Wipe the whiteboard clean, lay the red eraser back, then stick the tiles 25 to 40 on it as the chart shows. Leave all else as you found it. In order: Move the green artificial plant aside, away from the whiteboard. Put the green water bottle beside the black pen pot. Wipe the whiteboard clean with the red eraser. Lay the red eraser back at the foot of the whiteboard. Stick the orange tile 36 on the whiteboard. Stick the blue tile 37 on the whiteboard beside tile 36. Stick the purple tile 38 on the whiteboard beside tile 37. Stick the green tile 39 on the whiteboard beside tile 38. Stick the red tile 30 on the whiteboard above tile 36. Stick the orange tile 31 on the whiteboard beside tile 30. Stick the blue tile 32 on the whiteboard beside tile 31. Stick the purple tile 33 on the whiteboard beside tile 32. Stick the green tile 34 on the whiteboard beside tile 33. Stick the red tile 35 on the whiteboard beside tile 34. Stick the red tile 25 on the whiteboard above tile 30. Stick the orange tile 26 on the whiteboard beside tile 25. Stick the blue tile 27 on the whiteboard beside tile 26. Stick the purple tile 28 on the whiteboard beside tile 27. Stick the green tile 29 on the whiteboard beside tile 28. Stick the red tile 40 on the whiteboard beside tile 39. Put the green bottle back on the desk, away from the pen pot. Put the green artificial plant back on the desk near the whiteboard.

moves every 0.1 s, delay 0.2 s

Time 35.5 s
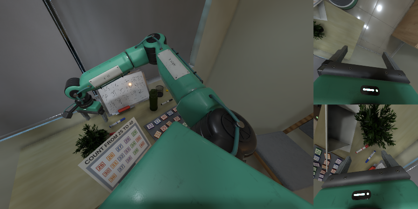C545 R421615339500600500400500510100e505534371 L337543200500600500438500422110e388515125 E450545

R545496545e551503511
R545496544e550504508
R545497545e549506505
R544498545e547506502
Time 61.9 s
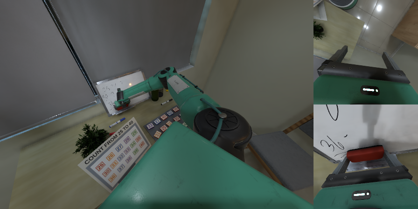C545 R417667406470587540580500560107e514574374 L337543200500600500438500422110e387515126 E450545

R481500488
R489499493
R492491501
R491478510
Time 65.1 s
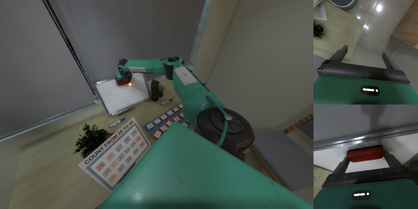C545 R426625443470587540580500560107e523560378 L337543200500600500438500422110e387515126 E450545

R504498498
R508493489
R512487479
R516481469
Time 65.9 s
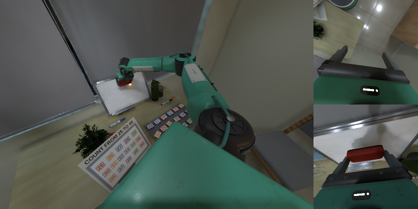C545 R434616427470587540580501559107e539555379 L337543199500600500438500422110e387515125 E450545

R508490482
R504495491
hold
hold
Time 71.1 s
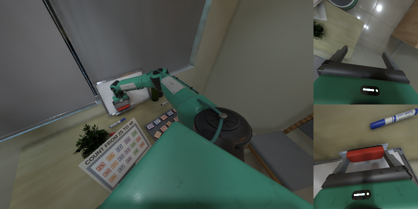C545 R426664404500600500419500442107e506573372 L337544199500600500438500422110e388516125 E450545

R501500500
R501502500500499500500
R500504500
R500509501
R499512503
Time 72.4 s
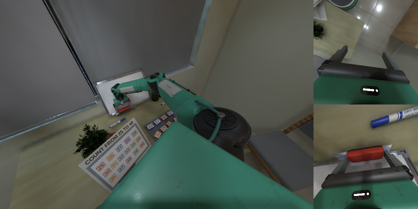C545 R425671405500600499420500440110e502578369 L337544199500600500438500422110e388516125 E450545

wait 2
R501495501
R501491501
R501486500
R503482500500501500500
R509470501500505500500
R519460502500512500460
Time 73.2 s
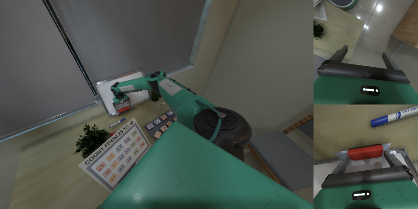C545 R425667405500600499420500440110e504575371 L337544199500600500438500422110e388516125 E450545

R539464504499524499460
R557475505498535497463
R566484506497541496500e554484509
R568489506498544496500e552486506
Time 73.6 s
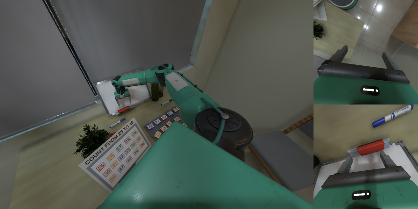C545 R437653407501600499407501464070e522565377 L337544199500600500438500422110e388516125 E450545

R569493506498544495500
R569495506499544495500
R568497506500544494500
R569498506500544494500
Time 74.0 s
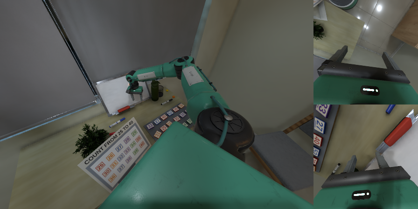C545 R465647410505600495404506527060e546559378 L337543199500600500438500422110e387515125 E450545

R568499506500543494500
R568500506501543493500
R568500506502543492500
R568501506502543492500
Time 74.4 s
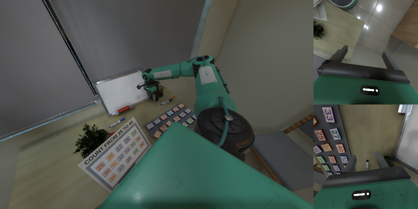C545 R495647414509599490442513580060e567558375 L337543200500600500438500422110e387515125 E450545

R567502505502543492500
R567503505503543491500
R567506506504542491500
R565509506504541491500
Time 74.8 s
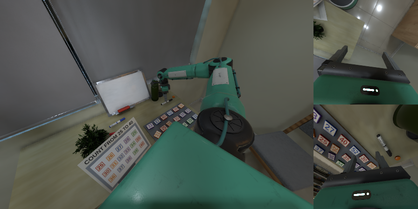C545 R524648417513598486505513599060e584558368 L337543200500600500438500422110e387515125 E450545

R557513505503536491500
R548517504503530492500
R530518502502519495500
R514515500502509498500
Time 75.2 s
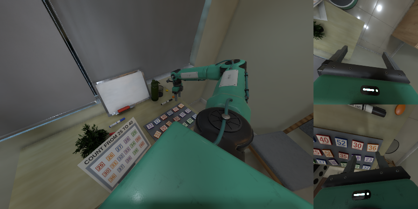C545 R550653421517597483560504580060e591558364 L337543200500600500438500422110e387515125 E450545

R504507500
R501501499
hold
hold
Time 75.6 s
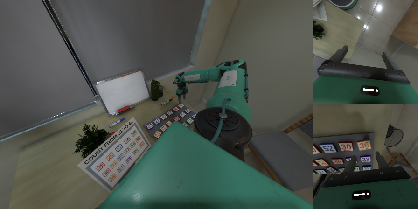C545 R556658421518597482570500571060e591558364 L337543200500600499438500422110e387515125 E450545

hold
hold
R499499499
hold
hold
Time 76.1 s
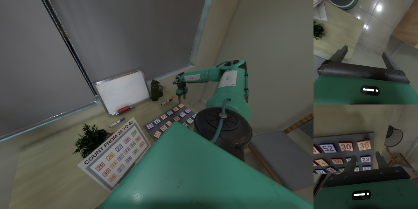C545 R556658421518597482570500571060e591558364 L337543200500600500438500422110e387515125 E450545

hold
R500502499
R500507498500500499500
R501515498e490501508
R501521498
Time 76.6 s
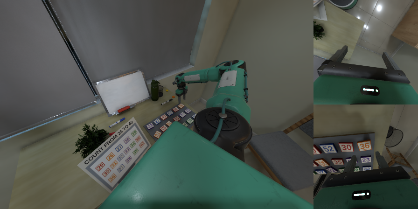C545 R556660421518597482570500571060e590559364 L337543200500600500438500422110e387515125 E450545

R500522498500500500500
R502522496
R501518498500500500500
R501514498
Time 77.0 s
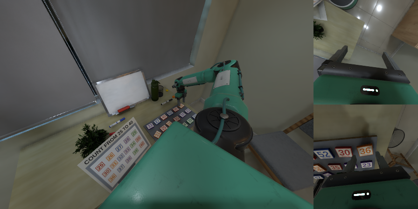C545 R556670420519597482570500571060e585560367 L337543200500600500438500422110e387515125 E450545

R500508499
R500503499
hold
hold
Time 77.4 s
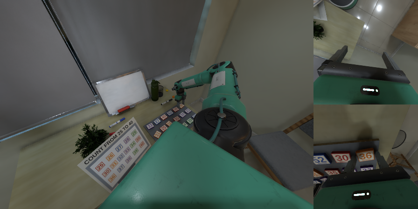C545 R556674420519597482570500571060e582562368 L337543200500600500438500422110e387515125 E450545

R500499499500500500482
hold
hold
hold
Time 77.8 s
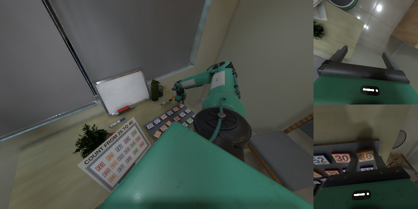C545 R556675420519596482570500571051e582562368 L337543200500600500438500422110e387515125 E450545

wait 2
R501492499
R499484499501500500500
R488474497503500502500
R475467494504500503500
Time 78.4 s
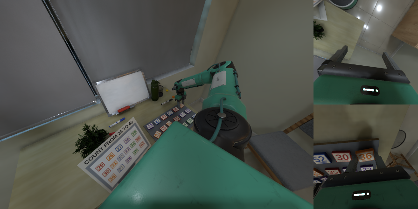C545 R556672420519597482570500571051e584561367 L337543200500600499438500422110e387515125 E450545

R459468491507501505500
R445475488509502507500
R438482486510502508500
R437486486510502508500
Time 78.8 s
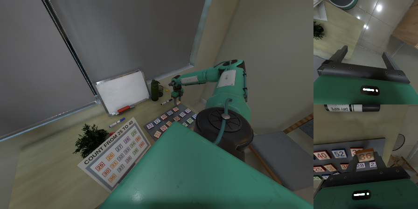C545 R539659416511599492571498570051e590558364 L337543200500600500438500422110e387515126 E450545

R436489487510502508500
R436491487510502509500e481499512
R436493486511502509500e477498513
R435493486511501509500
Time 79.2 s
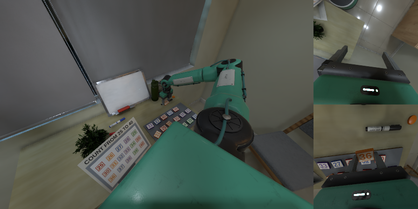C545 R511655410499600507574496568051e585558367 L337543200500600499438500422110e387515125 E450545

R436494486510501509500
R436494486510502509500
R436495486511502509500
R436494487511502509500
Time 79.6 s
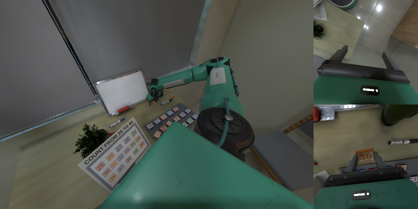C545 R483652404486597522576496565051e572558373 L337543200500600500438500422110e387515125 E450545

R436494487510502510500e454506512
R436495487510501510500e452507510
R436495487510501509500e448509508
R436495487510501509500
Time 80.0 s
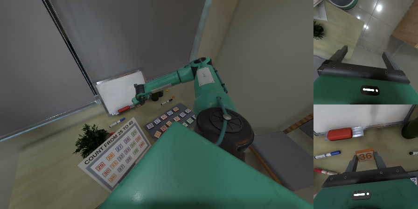C545 R455651398474589537578497562051e553562378 L337543200500600500438500422110e387515125 E450545

R436495488511502510500
R437496489510502509500
R443497491509501508500e450513495
R451499494508501507500e457511493
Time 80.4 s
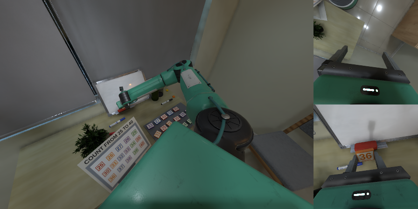C545 R427648392464579550580499560051e530567378 L337542200500600500438500422110e387515125 E450545

R466500498505500506500e468511493
R481502501503500503500
R493501503
hold
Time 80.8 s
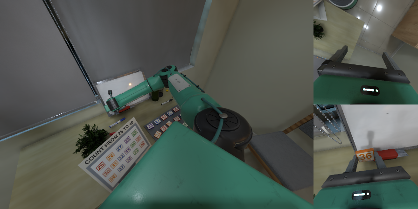C545 R410650390458571556580500560051e517572375 L337544200500600500438500422110e388515125 E450545

hold
hold
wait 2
R503499501
hold
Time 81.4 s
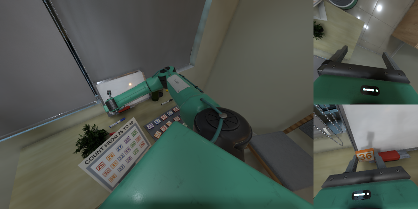C545 R410650390458571557580500560051e516572375 L337544200500600500438500422110e388515125 E450545

hold
R502499500
hold
hold
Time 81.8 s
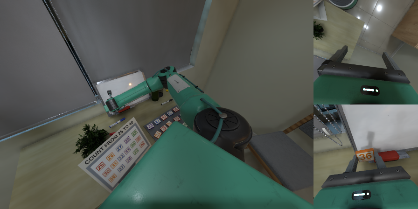C545 R410650391458571557580500560051e517572375 L337544200500600500438500422110e387515125 E450545

R499501503
R496504506
R493507511
R491509515
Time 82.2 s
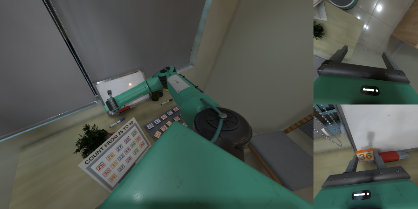C545 R409651392458571557580500560051e516573375 L337544200500600500438500422110e387515125 E450545

R490509516
R490508516
R492507513
R495505509e489502497
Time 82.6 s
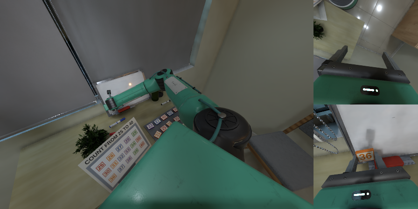C545 R405655399458571557580500559051e511575373 L337544200500600500438500422110e388515125 E450545

R497503506
R498502504
R499501503
R500500501500501500510
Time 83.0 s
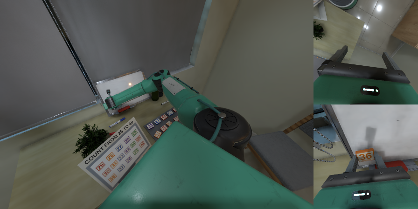C545 R402657402458571557580500559051e508576372 L337543199500600500438500422110e388515125 E450545

R501499500500501500509
hold
hold
hold
hold
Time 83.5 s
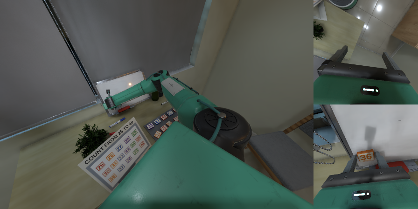C545 R402657402459571557581500559060e508576372 L337543199500600500438500422110e388515125 E450545

R503498498
R505496496
R507494493
R510492489
R522492483498499500500
R535494478495499498503e528491508
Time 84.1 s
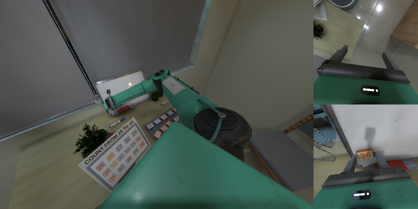C545 R404655400459571557581500559060e511575373 L337543199500600500438500422110e388515125 E450545

R548498475491500496500e537487509
R556502474489500495500e543488508
R560506473487499494500e547490506
R561506473486499493500e546490503
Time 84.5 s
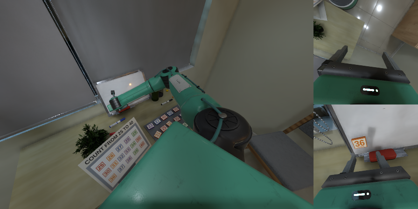C545 R420654391461577550580502559063e527570377 L337543199500600500438500422110e388515125 E450545

R561507473486500492500e544492500
R561506472485500492500e543491498
R561506471485499492500e543491496
R561505471485499492500e542490494
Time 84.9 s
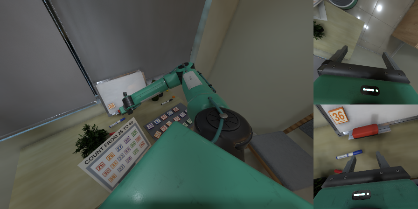C545 R446657380470589533580505559063e547567378 L337544200500600500438500422110e387515125 E450545

R561504470485500491500
R561502470486500490500
R561502469486499490500
R560502469486500490500
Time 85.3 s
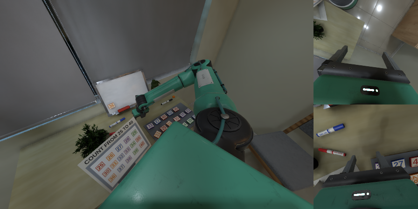C545 R472658368481597513581508558063e567562375 L337543200500600500438500422110e387515125 E450545

R561501469487500490500
R561500469488500490500
R561501470488500489500
R559503472489500489500
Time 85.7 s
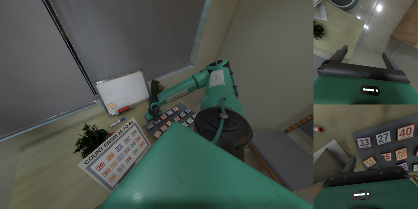C545 R499659355496600495582506558063e584560368 L337543200500600500438500422110e387515126 E450545

R553507475491499490500
R544511480494499492500
R528513488496500494500
R513512495
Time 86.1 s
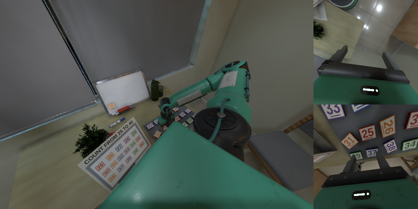C545 R522661344511598481582502557063e595558361 L337543200500600500438500422110e387515126 E450545

R504508499
hold
R501499499
hold
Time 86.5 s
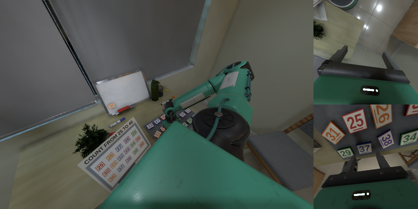C545 R528666343514597479582500557063e595559361 L337543200500600500438500422110e387515126 E450545

hold
hold
R499500499
hold
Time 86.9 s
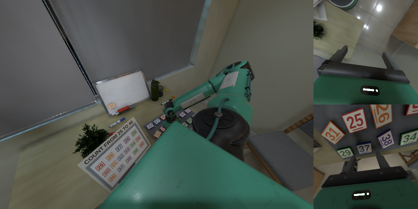C545 R528665343514597479582500557063e595559361 L337543200500600500438500422110e387515126 E450545

hold
R500499499
hold
hold
R500505500
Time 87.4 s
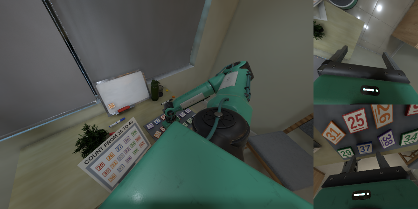C545 R527665342514597479582500557063e595559361 L337543200500600500438500422110e387515126 E450545

R500511501
R500517501e487503510
R500519501500500499500
R500513501
